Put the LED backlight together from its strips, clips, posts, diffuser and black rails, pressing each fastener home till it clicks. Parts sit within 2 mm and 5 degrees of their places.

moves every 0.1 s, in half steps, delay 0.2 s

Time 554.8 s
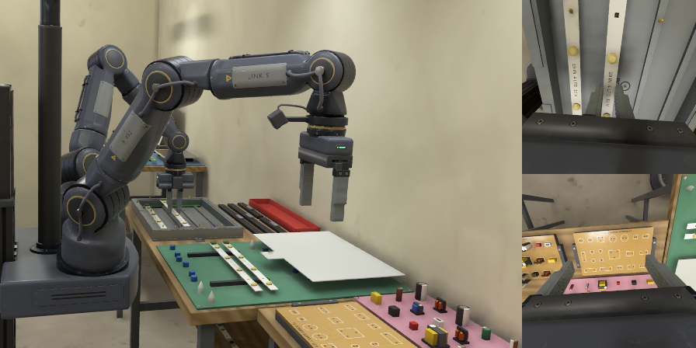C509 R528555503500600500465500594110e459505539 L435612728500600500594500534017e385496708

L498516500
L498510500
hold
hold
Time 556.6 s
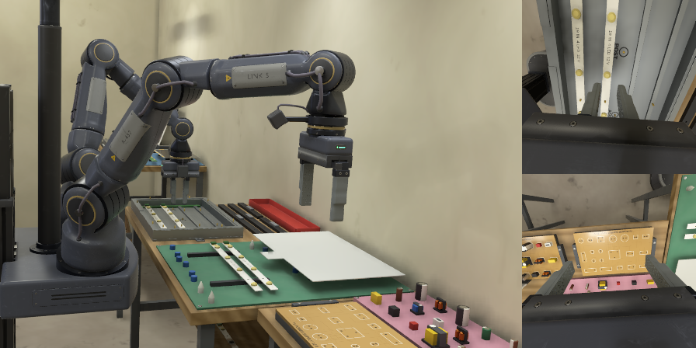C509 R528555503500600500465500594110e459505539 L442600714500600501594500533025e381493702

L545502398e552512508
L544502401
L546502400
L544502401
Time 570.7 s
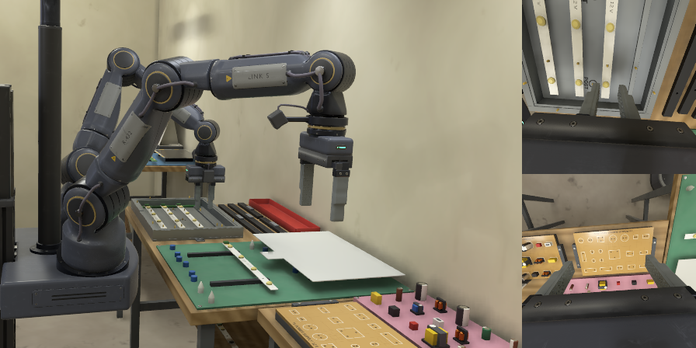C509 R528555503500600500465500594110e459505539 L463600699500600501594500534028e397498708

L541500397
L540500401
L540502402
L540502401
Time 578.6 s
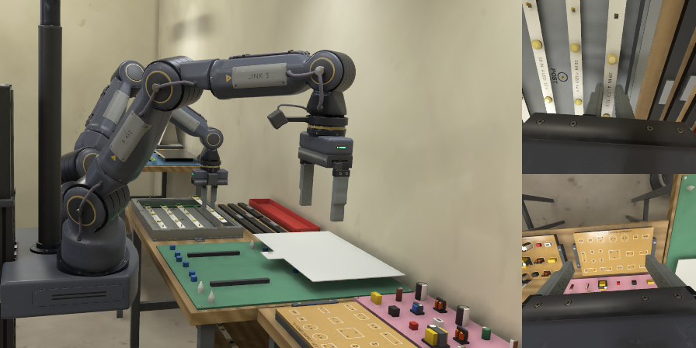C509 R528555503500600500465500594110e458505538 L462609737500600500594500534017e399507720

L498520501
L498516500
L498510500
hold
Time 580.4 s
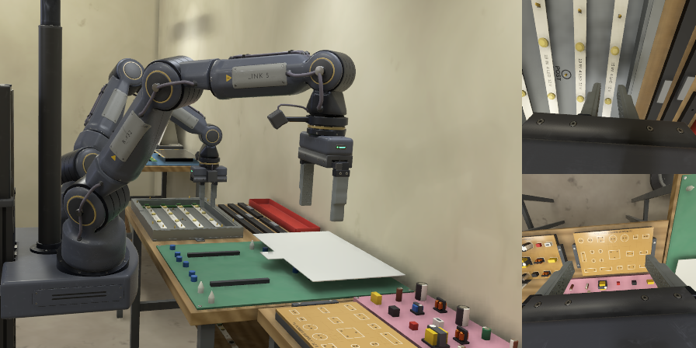C509 R528555503500600500465500594110e458505538 L461604736500600500592500538025e397505719

L486494427500464500500
L486502427498464500500
L486504427498464500500
L486502427500464500500
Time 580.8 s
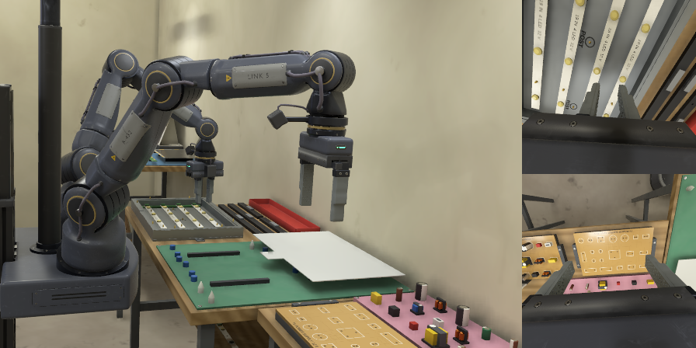C509 R528555503500600500465500594110e458505538 L459600721500600501580500559028e394499711

L485502426500464500500
L486502429500464500500
L486502431498464500500
L488502429498466500500
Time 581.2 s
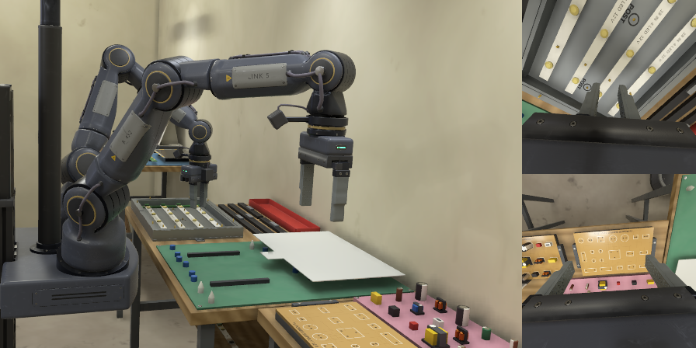C509 R528555503500600500465500594110e458505539 L457601707500600501564499577028e393496706

L486502429500466500500
L486502429500464500500
L486502429498464500500
L488502429498464500500
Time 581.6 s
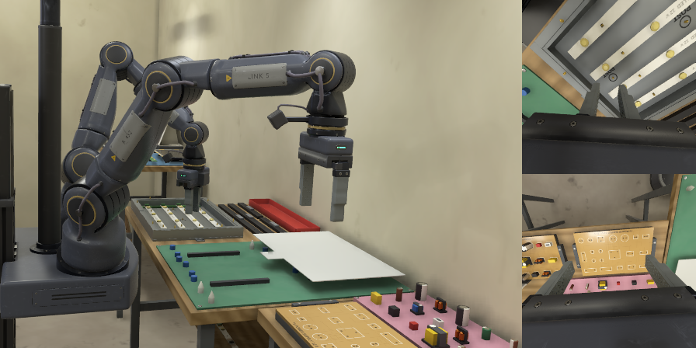C509 R528555503500600500465500594110e459505538 L454601690500600501539499592028e393494702

L488502429500464500500
L486502427500464500500
L486502429498466500500
L486502429498464500500
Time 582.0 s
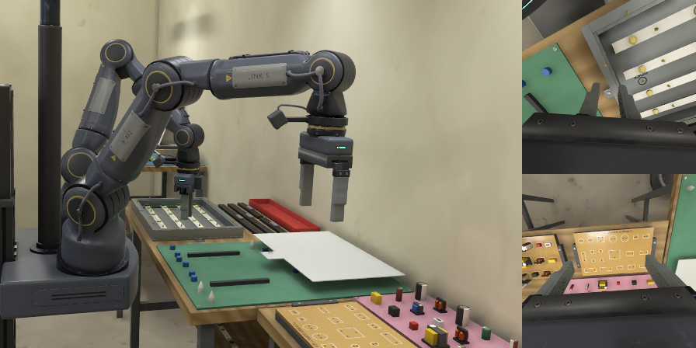C509 R528555503500600500465500594110e459505538 L452602676500600501516499599028e396493698

L486502429498464500500
L486502429500464500500
L486504431500464500500
L488514440498470500500
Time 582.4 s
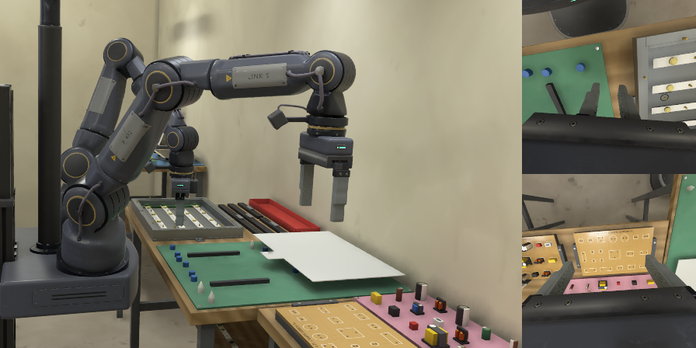C509 R528555503500600500465500594110e459505539 L449603658500600501486499599028e400492693

L492534457498478500500
L493542476498488500500
L496536491498494500500
L496522499
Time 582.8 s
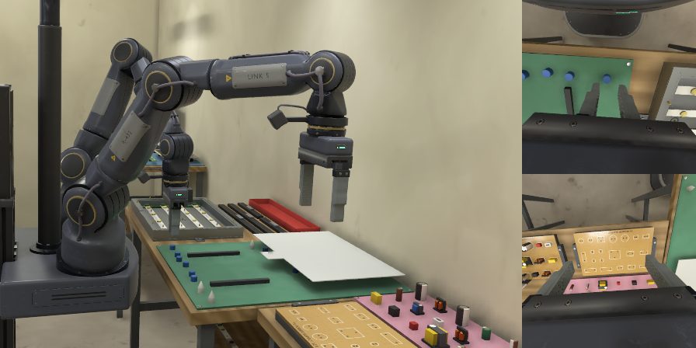C509 R528555503500600500465500594110e458505539 L447608647500600501467499594028e408492686

L498510501500500500500
hold
hold
hold
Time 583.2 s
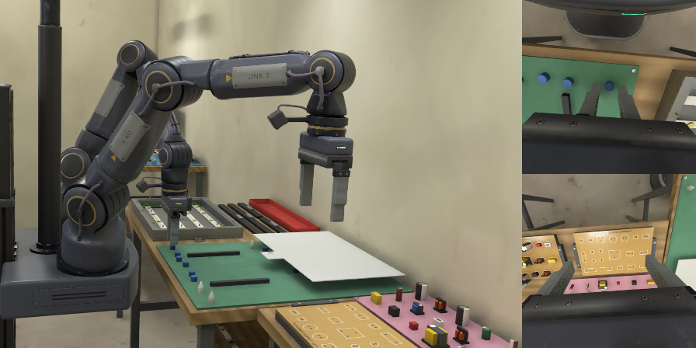C509 R528555503500600500465500594110e458505539 L446612646500600500466500594028e412493683

L498506501
L498514501
L498518501
L498516501
L498510501
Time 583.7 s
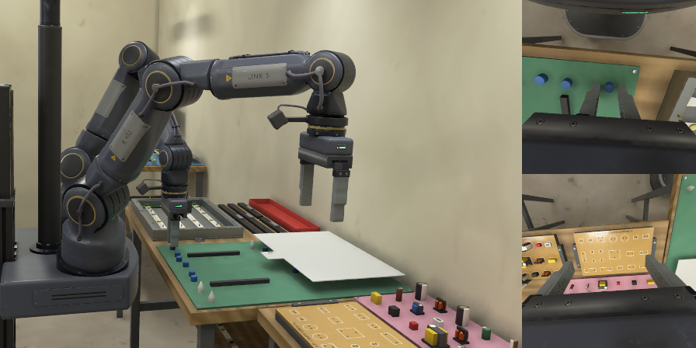C509 R528555503500600500465500594110e458505538 L447614646500600500466500594028e414494683

hold
hold
L498498501500500500472
hold
L498500500
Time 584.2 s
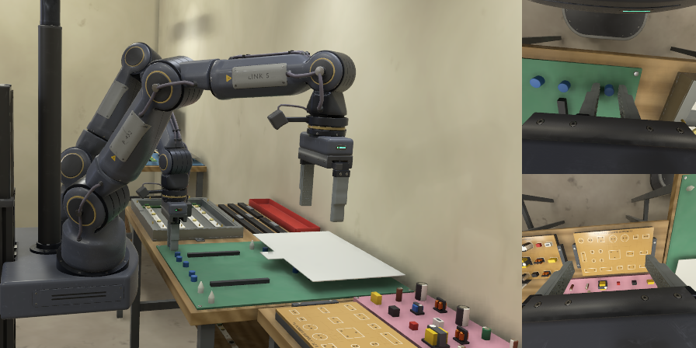C509 R528556503500600500465500594110e458505539 L447616646500600500466500594028e416494682

hold
hold
L498500501
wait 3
L498492501
L498482501
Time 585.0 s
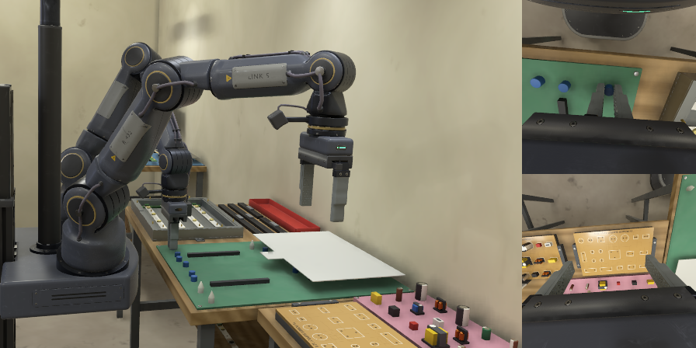C509 R528556503500600500465500594110e458505539 L447616646500600500466500594014e416494682

L498470501
L497456503
L494440517
L487432536
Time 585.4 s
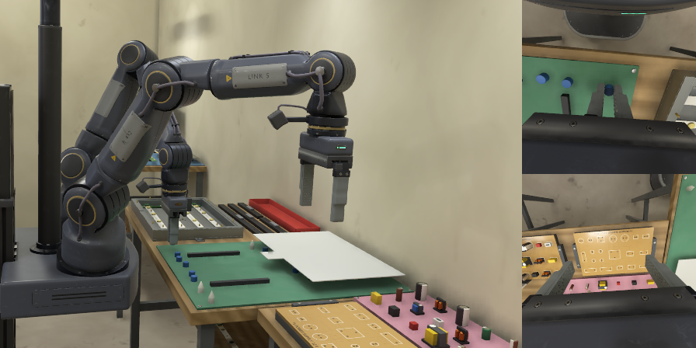C509 R528556503500600500465500594110e458505539 L446611646500600500466500594014e413493683

L478456565
L472484592
L469502606
L467508605
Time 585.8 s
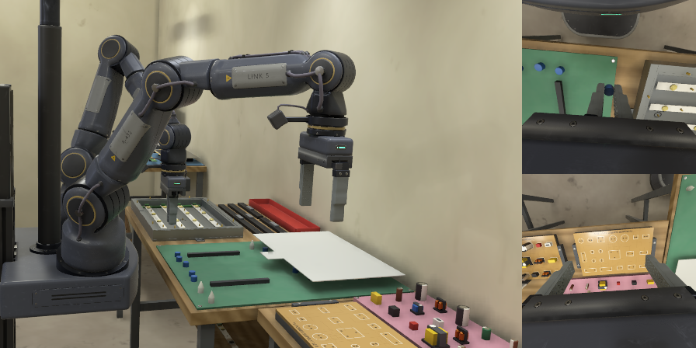C509 R528555503500600500465500594110e458505539 L444600657500600500466500594014e398490690

L467508605
L467508605
L471508598
L473508588
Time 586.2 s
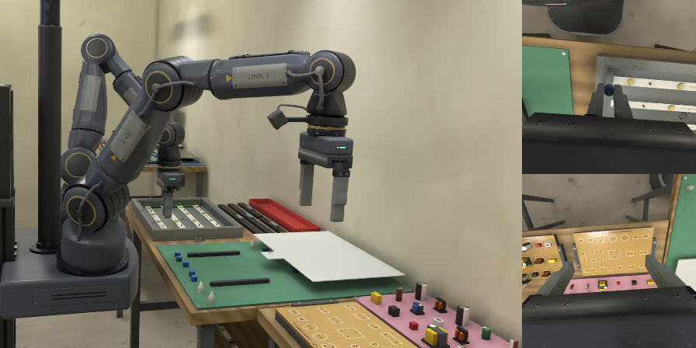C509 R528555503500600500465500594110e459505538 L437602679500600500466500594014e383490695

L481504563
L489502538
L493500519
hold
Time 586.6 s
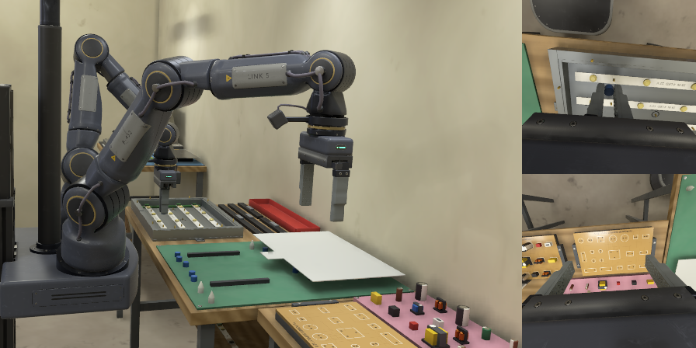C509 R528555503500600500465500594110e459505538 L432603695500600500466500594014e376490696

L498500501
hold
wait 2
L500508500
L500518500
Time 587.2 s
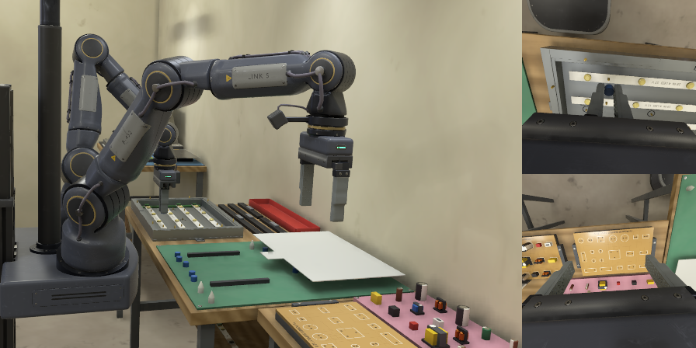C509 R528555503500600500465500594110e459505538 L432603697500600500466500594014e376490696

L498530501
L498534501
L498528500
L498522500
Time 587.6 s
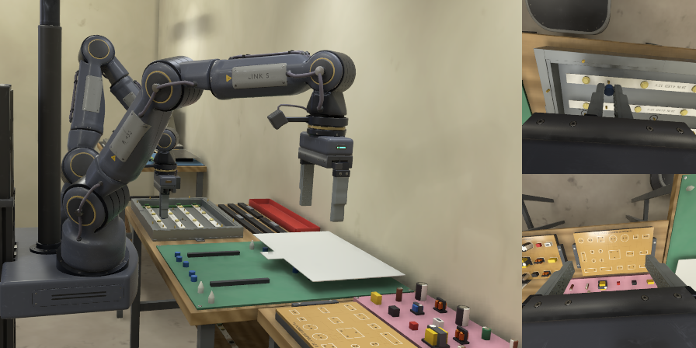C509 R528555503500600500465500594110e459505538 L432608697500600500466500594014e380490697

L498516500
L498512501
L498508501
hold
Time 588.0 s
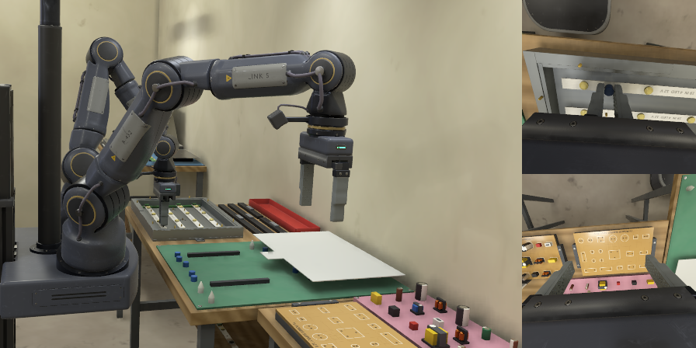C509 R528555503500600500465500594110e459505539 L432613697500600500466500594014e385491699

hold
L498502500500500500510
L498502500500500500507
hold
hold
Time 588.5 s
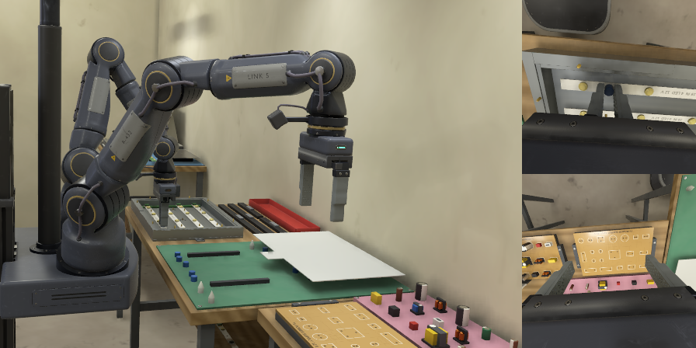C509 R528555503500600500465500594110e459505538 L432613697500600500466500594014e386491699

L498496501
L498486501
L498478500
L500482500
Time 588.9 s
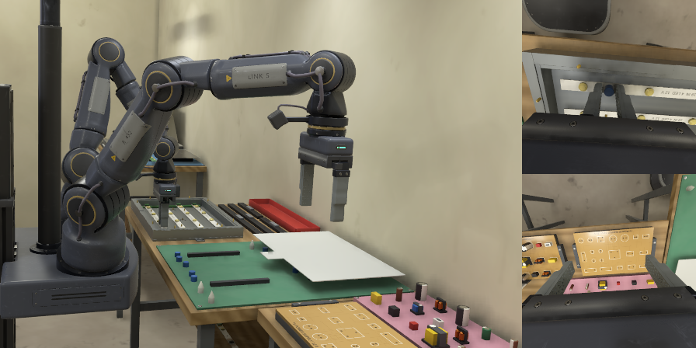C509 R528555503500600500465500594110e459505538 L432614697500600500466500594021e386492699

L500490502
hold
hold
L498500500500500500479
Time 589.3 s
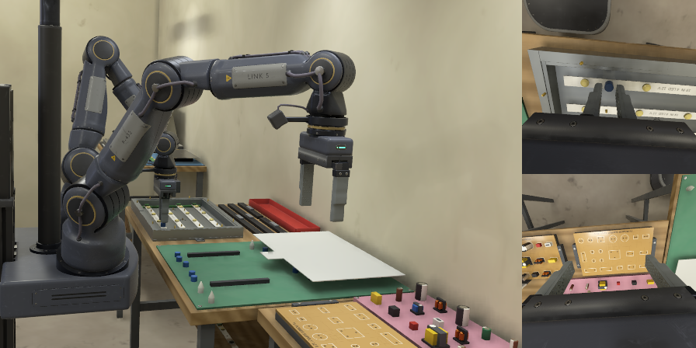C509 R528555503500600500465500594110e459505538 L432610697500600500466499594021e383491698

hold
hold
hold
hold
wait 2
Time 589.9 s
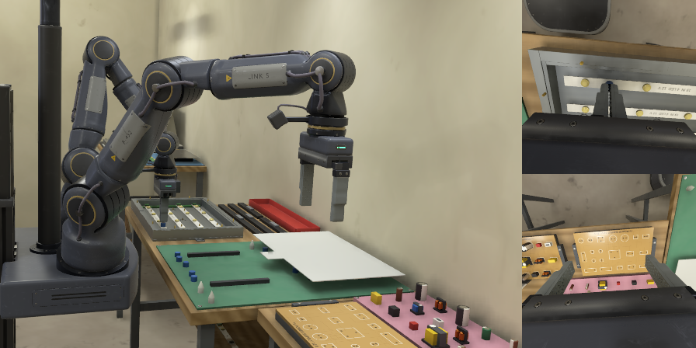C509 R528555503500600500465500594110e459505538 L432610697500600500466499594000e383491698

L498504501
L498510501
hold
L498502500
hold
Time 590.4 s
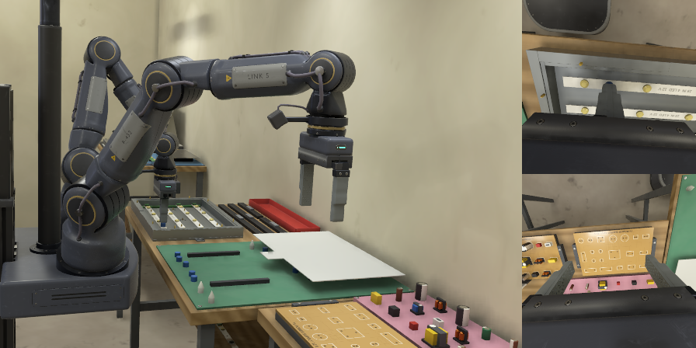C509 R528555503500600500465500594110e459505538 L432611697500600500466499594000e384491698

hold
hold
L498508501
L498512501
L498518501
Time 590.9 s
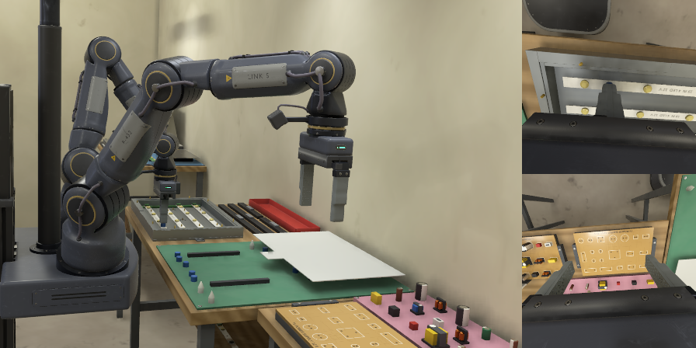C509 R528555503500600500465500594110e459505538 L432611697500600501466499594000e384491698

L498520501
L498520501
hold
hold
L498502501498500500500
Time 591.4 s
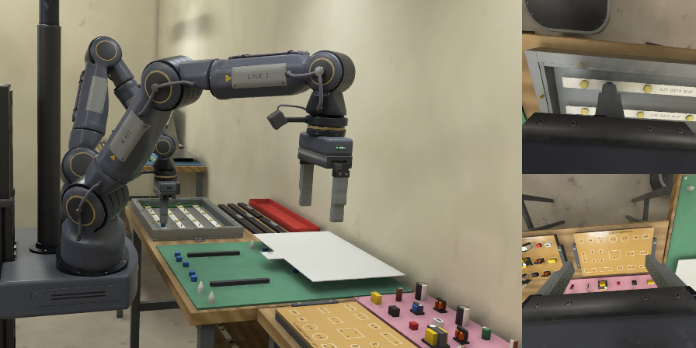C509 R528556503500600500465500594110e459505539 L432612697500600501466499594000e385491699

L499482498
L502448484
L509426463500500500528
L518446432
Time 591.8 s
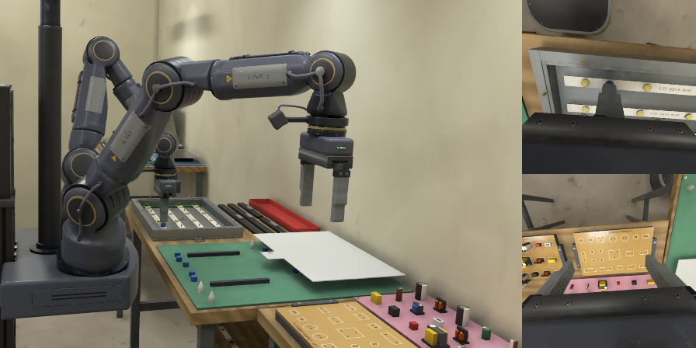C509 R528556503500600500465500594110e459505538 L432609696500600500466500594000e383491698

L526482408
L529500396
L530506392
L531506394
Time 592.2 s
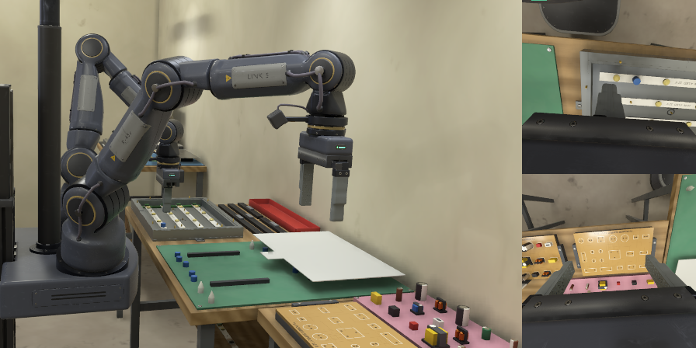C509 R528555503500600500465500594110e459505538 L436600683500600500466500594000e379490695

L529506394
L529506394e582508474
L531506396
L531506394
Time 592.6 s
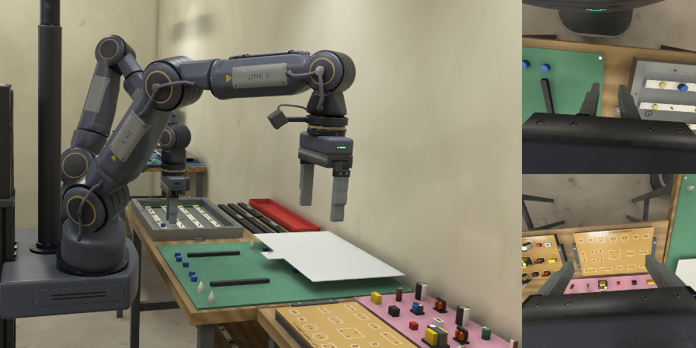C509 R528555503500600500465500594110e459505539 L444602657499600501466499594028e395490692

L528510400
L520526423
L514540448
L506540475
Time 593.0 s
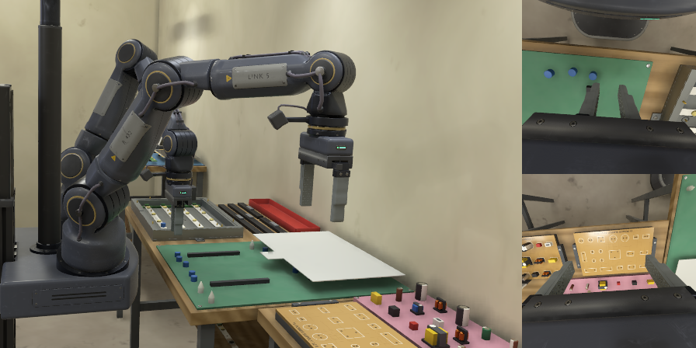C509 R528556503500600500465500594110e458505539 L450603638499600501466499594028e412493682

L500532492
L498518500
hold
hold
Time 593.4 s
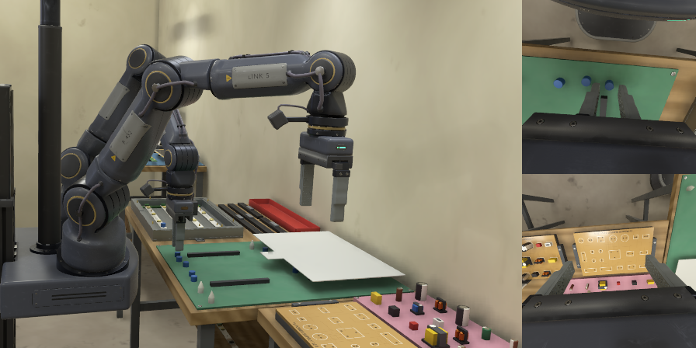C509 R528555503500600500465500594110e458505539 L452612630499600500466499594028e421496675

hold
hold
L497500503
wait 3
L498506501
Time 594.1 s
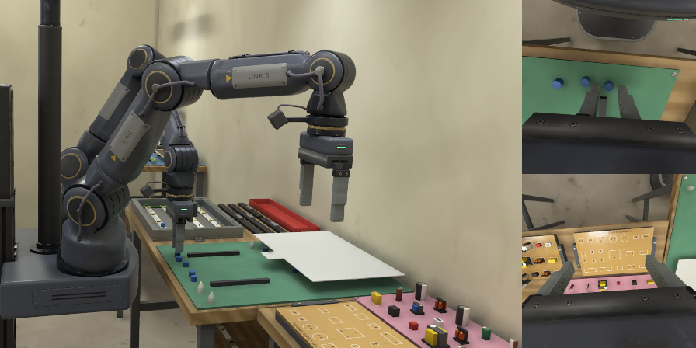C509 R528555503500600500465500594110e458505539 L452612630500600500466500594028e421496674

L498514501
L498518501
L498516500
L498508500
L498504501
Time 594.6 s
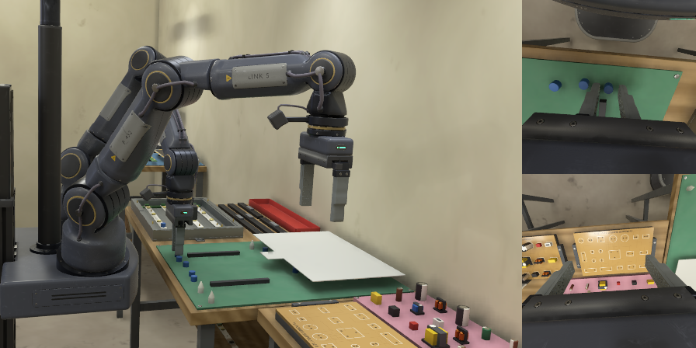C509 R528555503500600500465500594110e458505539 L452615630499600500466500594028e423497673

L498500501
L498498501500500498472
L498498500
hold
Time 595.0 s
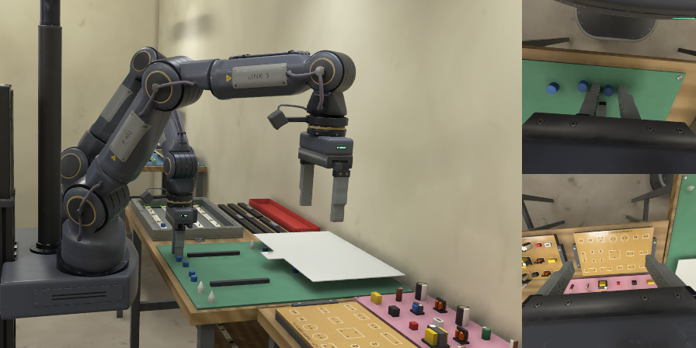C509 R528555503500600500465500594110e458505539 L452616630500600500466500594028e424498673

hold
hold
hold
hold
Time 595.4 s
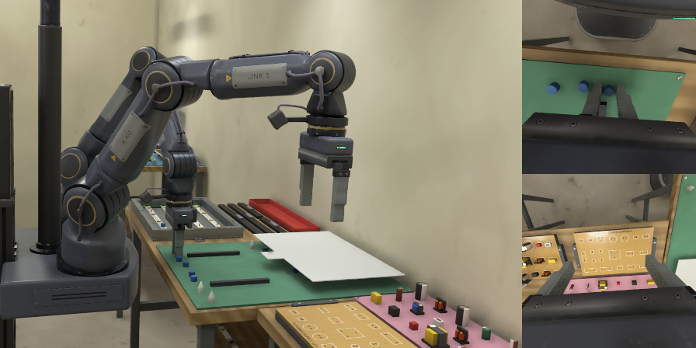C509 R528555503500600500465500594110e458505539 L452616630500600500466500594023e424497672

hold
L498492501
L498482501
L498468501
L497456503
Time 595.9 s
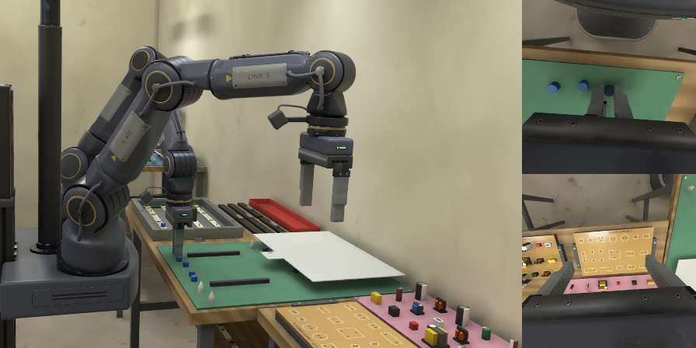C509 R528556503500600500465500594110e458505539 L452615630500600500466500594014e423497672

L494440517
L488434534
L477454564
L469478589
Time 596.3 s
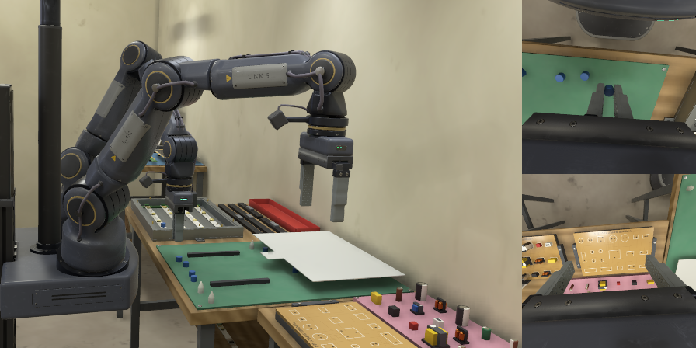C509 R528556503500600500465500594110e458505539 L451604633501600500466500594014e416494677

L464496600
L463502604
L463504604
L463504602
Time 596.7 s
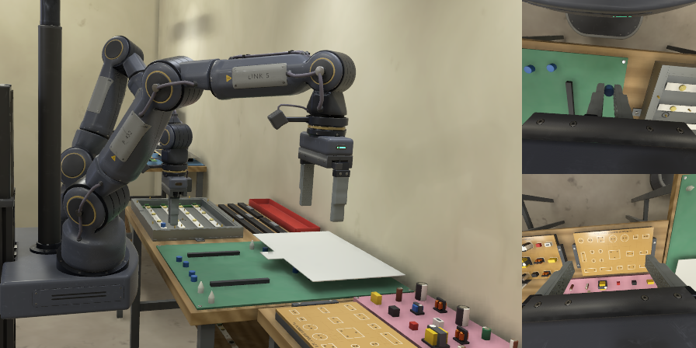C509 R528555503500600500465500594110e459505539 L446600649500600500466500594014e401490688

L465504603
L465502605
L465502603
L463502602
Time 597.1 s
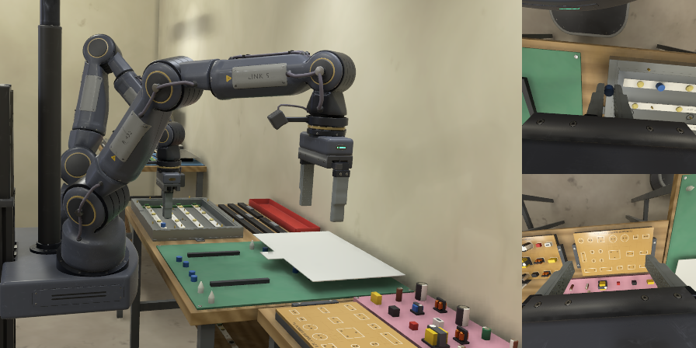C509 R528555503500600500465500594110e459505538 L438601674500600500466500594014e385490695

L465504603
L465504605
L465502603
L465502605
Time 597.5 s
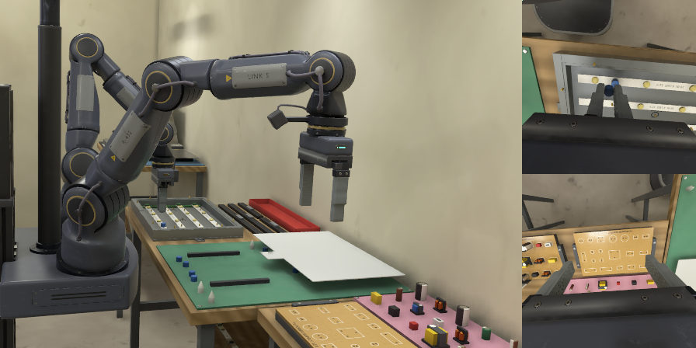C509 R528555503500600500465500594110e459505538 L430602696501600500466501594014e373490695

L465502605
L467502603
L467504603
L465504603
